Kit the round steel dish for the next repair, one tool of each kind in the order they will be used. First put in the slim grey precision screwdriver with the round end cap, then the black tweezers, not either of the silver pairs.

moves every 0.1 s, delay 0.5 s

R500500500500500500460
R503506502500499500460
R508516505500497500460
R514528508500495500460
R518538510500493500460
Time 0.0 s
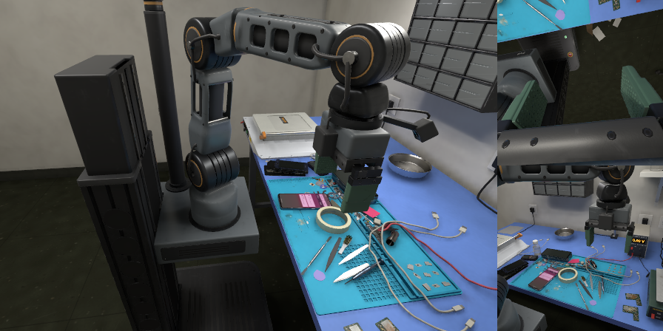C530 R539558338500600500518500402094e482514401

R521544512500492500460
R522546513500492500460
R522546513500492500461
R522545512500492500500
R523546513500492500500
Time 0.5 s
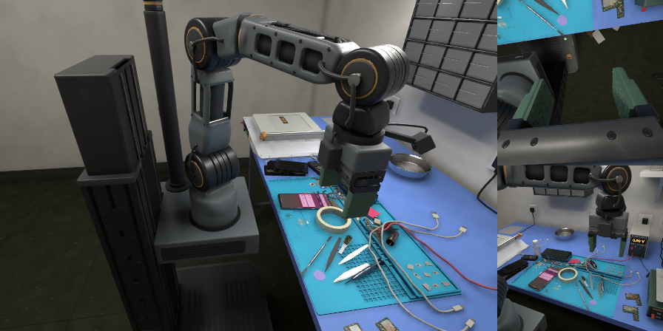C530 R543567341500600500523500403070e483514401

R523546513500492500500
R521545513500492499500
R521543512500492499500
R517535510500494500500
R513526507500496500500
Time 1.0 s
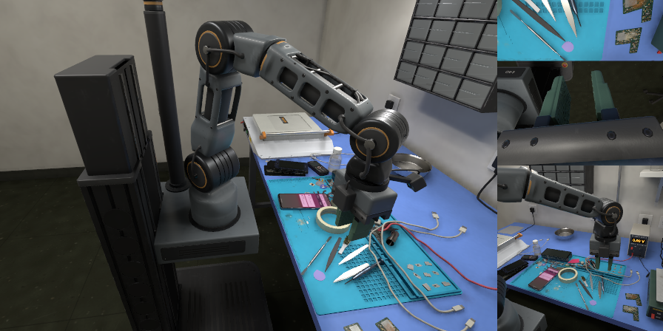C530 R555591348500600500537500407025e490515397

R507515504500497499500
hold
hold
hold
R501501500
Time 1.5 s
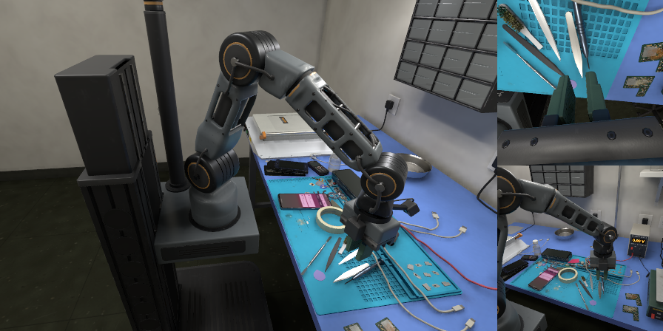C530 R565613354499600500549500413017e502519392

R507508502
R515516504500499500500
R520524505
R520529505500499500500
R513527504500499500500
R506521502
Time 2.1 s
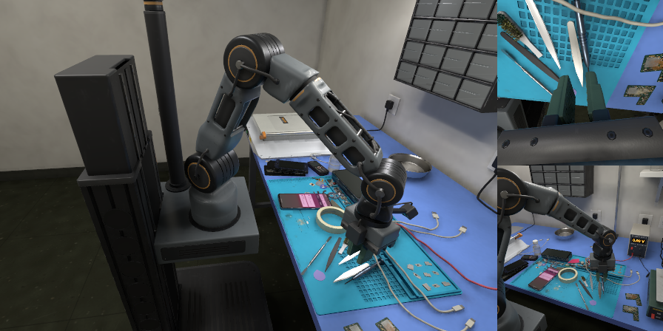C530 R566615355500600500550500414017e504520391

R501511500
R500504500
hold
hold
R500500500500500500483
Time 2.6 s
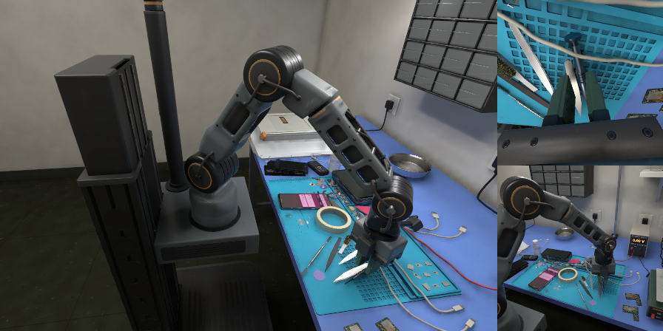C530 R575628357500600500552500414017e516526387

hold
hold
hold
hold
hold
hold
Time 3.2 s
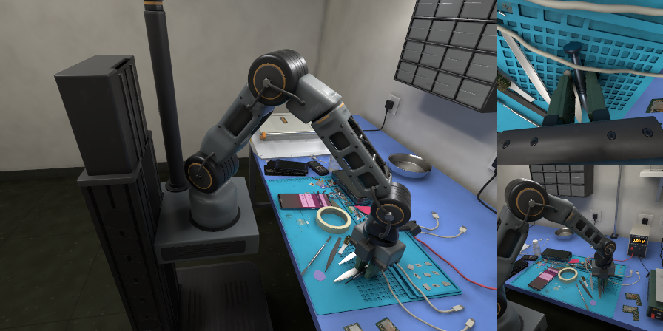C530 R575630357500600500552500414017e516527387

R500498499499499503500
R500496499497497506500
R500494498494495508500
R500493497492494510500
R501494495492491511500
R502494494492488511500
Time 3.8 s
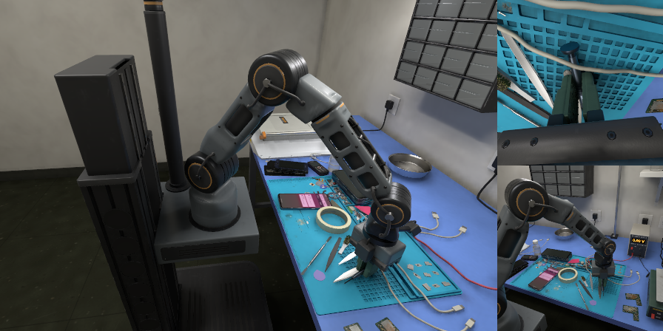C530 R575630357500600500552500414009e516527387

R501494494492486509500
R501495495493485508500
R502496495494484507500
R503497494494484506500
R503497495494483504500
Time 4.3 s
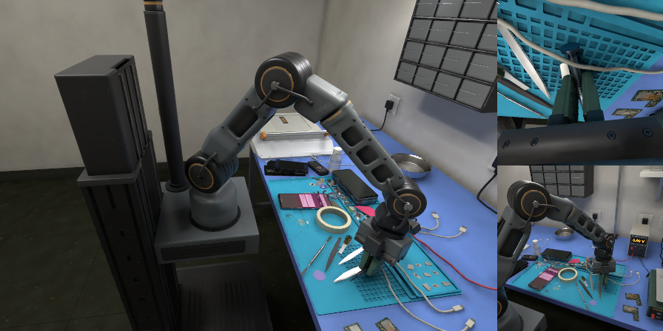C530 R575627355484598487562500421009e519528389

R503498495495482503500
R503498495496482502500
R504498496497482502500
R504499496498482501500
R503499496498482501500
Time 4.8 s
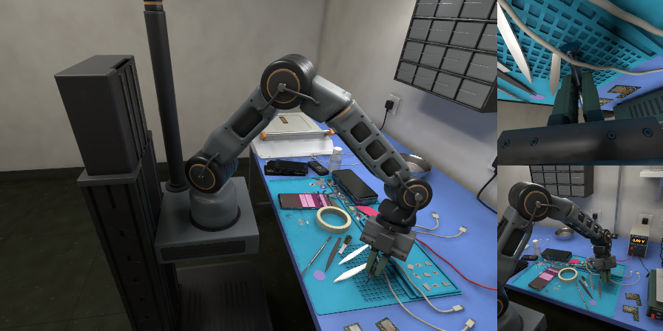C530 R576625353478593469581500442009e522529391

R501499495498482500500
R500497495499483500500
R498489495501487500500
R496481495503492500500
R496479496503496500500
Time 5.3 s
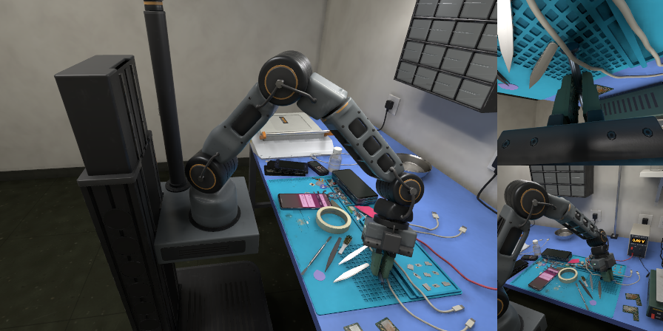C530 R578624350487590458596500471009e521528392

R498482498503499500500
R500489500
hold
R500500500500500500500
hold
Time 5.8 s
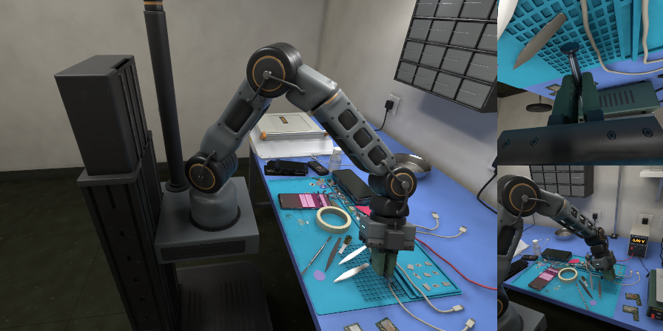C530 R577619348498590457600500495009e515524393

R501500501
R506498510501499498500
R513496521502498497500
R520493533503497496500
R525493541504496495500
R528493546505495493500
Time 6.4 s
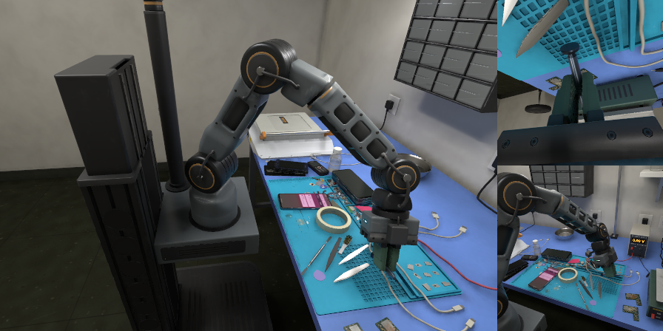C530 R577615348498591459600500495009e512523394

R529493548506495493500
R529494548506496494500
R529496548505496494500
R530497548505495493500
R530497548505495493500
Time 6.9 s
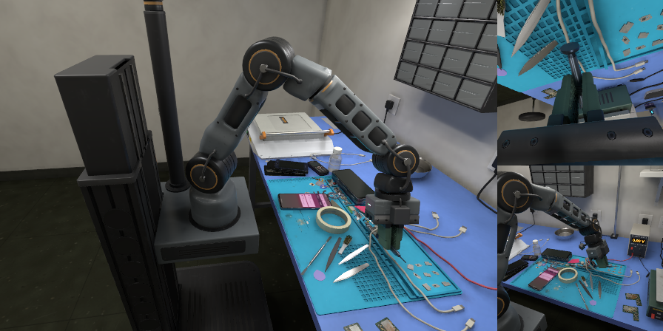C530 R587612365508593464600492501009e512522399

R530498548506495493500
R530499548506496493500
R529499547505496493500
R529499548505495493500
R529499548505495493500
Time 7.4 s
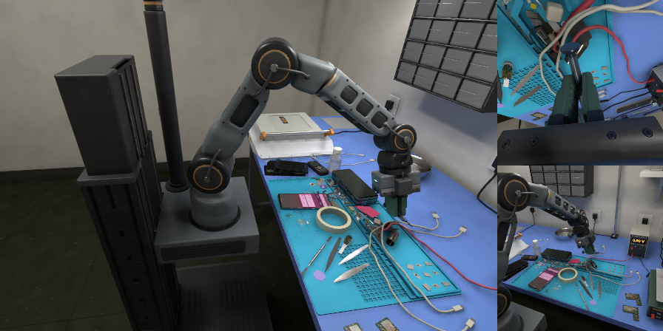C530 R600610388520594473598482507009e515523404

R529499548505495493500
R530499548505495493500
R530499548506495493500
R529499547506496494500
R529499548505496494500
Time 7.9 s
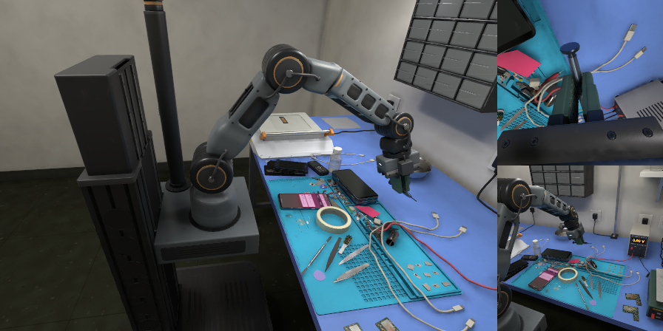C530 R615609414532593485594469513009e521527412

R530500548505495493500
R530500548505495493500
R529500547505496493500
R529500547505496493500
R529501546505495493500
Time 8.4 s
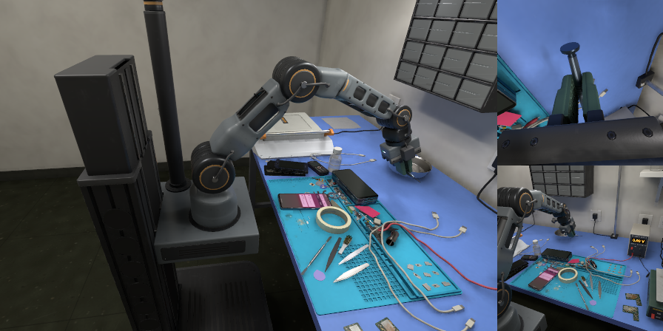C530 R630609440543590496589458516009e530535420

R528501543505495493500
R522500533504497494500
R515500523503498496500
R508500511
hold
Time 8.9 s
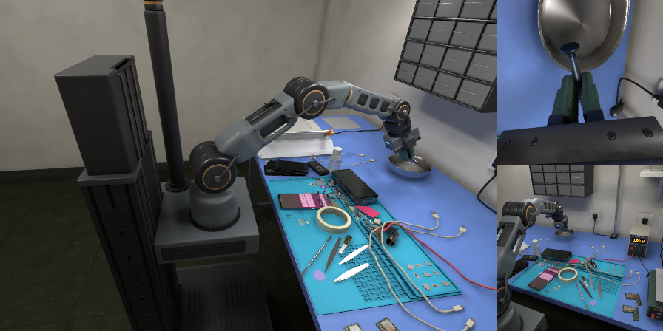C530 R644609466553584508582446519009e539549430

hold
hold
hold
hold
R503509500500497500500
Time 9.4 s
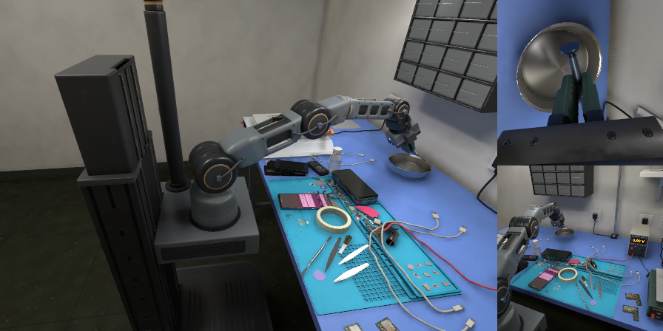C530 R652609479558580515577440520009e546567437

R506520500500493500500
R508530499500492500500
R508532499500493500500
R505528500500495500500
R502522500
R500510500
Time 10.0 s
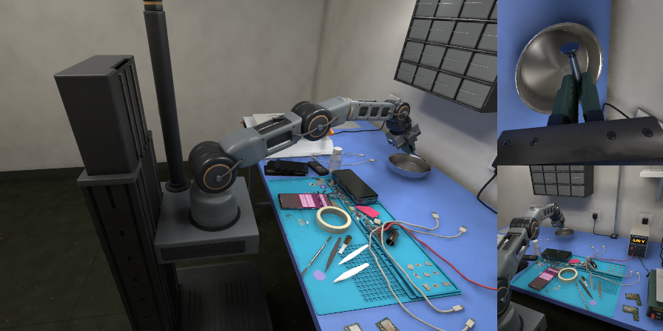C530 R653611479558580517577440522009e546568437

hold
hold
hold
R500500500500500500510
R500500500500500500508
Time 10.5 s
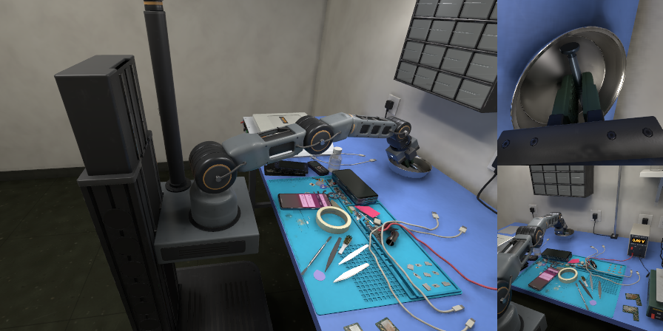C530 R655625479556580522575440529009e549579436

hold
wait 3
R497494499
R492484497500500502500
R484473492499501504500
R477468484498503507500
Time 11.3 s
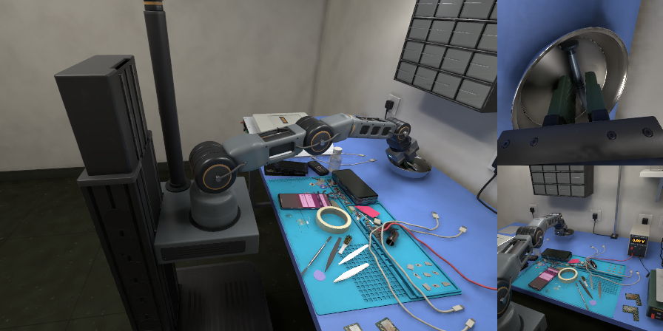C530 R655625479556580522575440529017e549579436

R471471475498505508500
R466482466499507508500
R462492460500509508500
R461496458501509507500
R461497458501509507500
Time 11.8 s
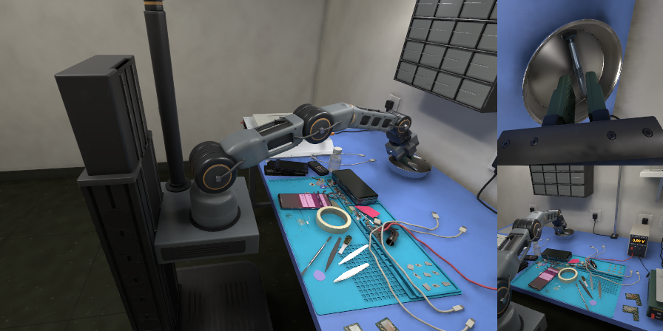C530 R651618477553582520577443529017e547569435

R462498458501510507500
R462499458500510507500
R462500457500510507500
R462500457500509507500
R462501457501509507500
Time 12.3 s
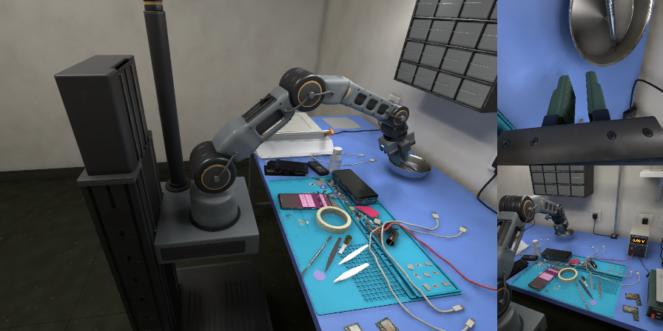C530 R631610455544589513588455516017e533539424

R462501457501510507500
R462500457500510507500
R462500458500510507500
R462501459500510507500
R462501458501510507500
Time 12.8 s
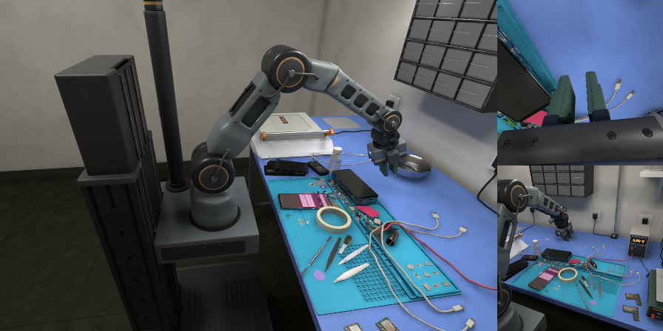C530 R614610435536593507593464502017e522528417

R463501458501509507500
R462501457500509508500
R462501458500510507500
R463503458500510507500
R462504458501510507500
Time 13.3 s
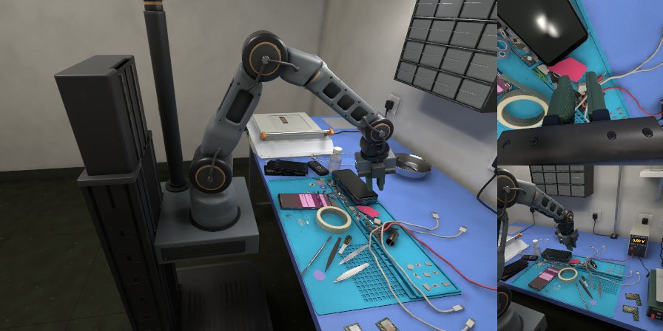C530 R594610413526597503596475485017e509520409

R463505458501509507500
R463505458500509507500
R463506458500509507500
R465507460500509506500
R470507466500508506500
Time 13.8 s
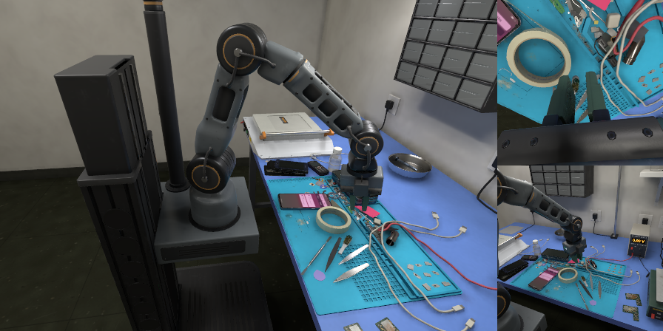C530 R575611390514599500594487468017e498516404

R478506475500506505500
R486504484500504503500
hold
R499500498
hold
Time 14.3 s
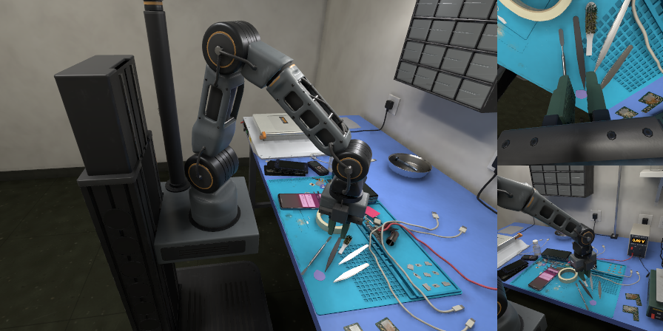C530 R557614369504600500588497453017e493515400

hold
R504509502
R507519505
R509529506
R509532506
R506528504
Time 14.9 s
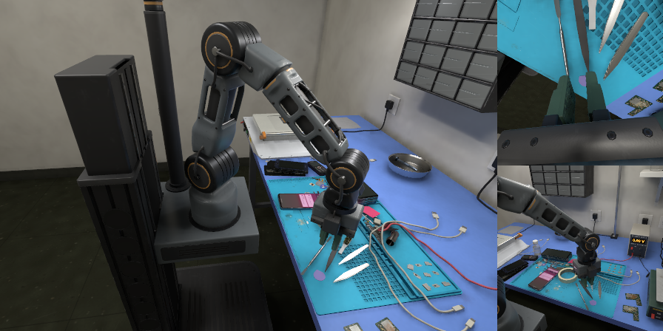C530 R552615363500600500586500449017e492515398

R502520502
R500510501
hold
R500500500
hold
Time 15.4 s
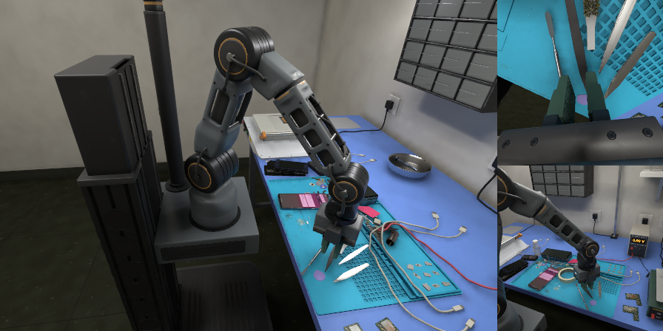C530 R555626366500600500586500449017e500518395

R500500500500501500482
hold
hold
hold
hold
hold
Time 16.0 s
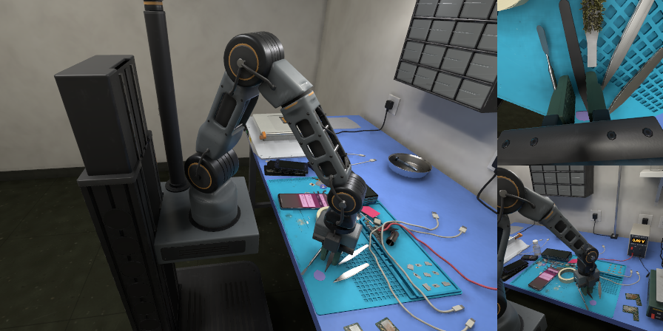C530 R556631366500600500586500449017e504519393

R500498500
R500488500
R503477502
R512469511499498498500
R522468522499496496500
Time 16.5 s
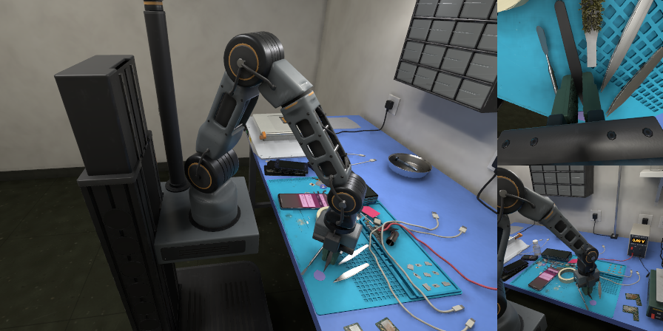C530 R556631366500600500586500448010e504519393

R530472531499495495500
R534478536499495494500
R537484538498494494500
R538488539498494494500
R539492539499494493500
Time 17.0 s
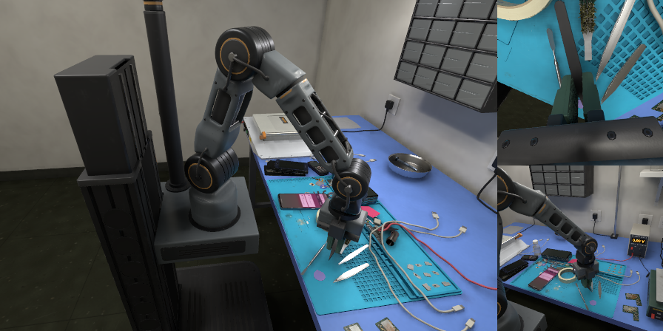C530 R560619371503600499587497451010e498517398

R539494539499494493500
R539496539498494493500
R540498540498494493500
R540499541498494493500
R539500540499494493500
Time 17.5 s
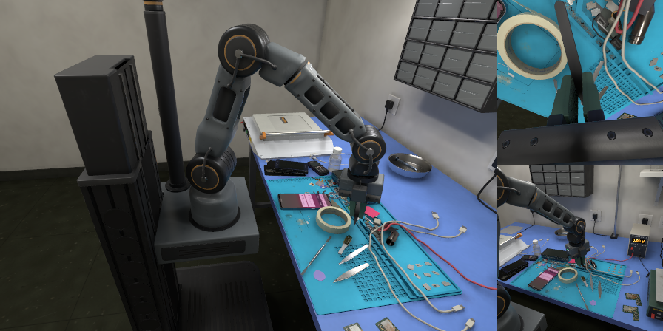C530 R577611389512599497590488459010e499517403

R539501540499494493500
R539501540498494493500
R540500539498494493500
R540500540498494493500
R540501540499494493500
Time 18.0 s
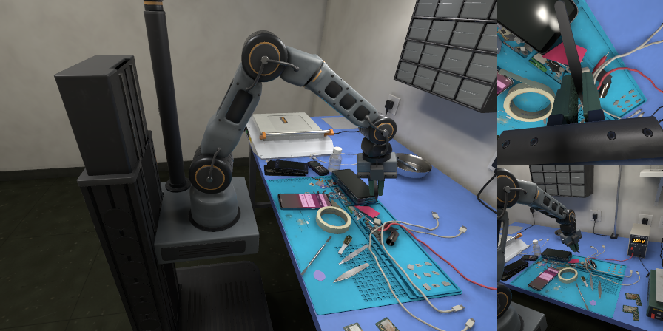C530 R599609413526597496592474471010e511521410

R540501540498494493500
R540500539498494493500
R540500540498493493500
R540500540498493493500
R539501539499494493500
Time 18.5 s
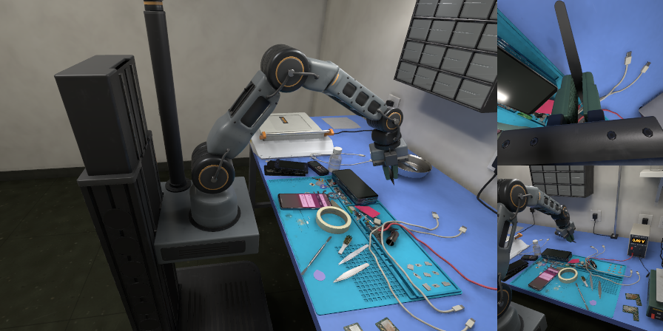C530 R619609435537593496591463482010e524530418

R539500538499494493500
R537500536498495493500
R529500528498496494500
R520501519499497496500
R511500509
